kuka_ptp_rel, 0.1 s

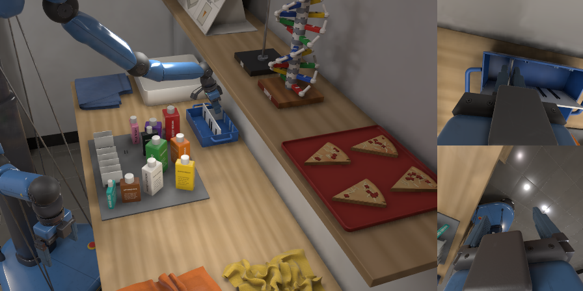R joints 13 4 110 0 -115 -13, 439 -299 152, 0 0 -100, 0 -100 0, 94. L joints 57 37 43 3 -63 -11, 431 726 64, 20 21 -96, 72 -69 0, 14. Torso joints 732. Base. Camera 1168 -848 1133, -33 73 -59, 90 44 4

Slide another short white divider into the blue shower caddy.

L: PTP_REL {A1 -0.01, A2 -0.69, A3 2.81, A4 -0.06, A5 -2.11, A6 0.15}
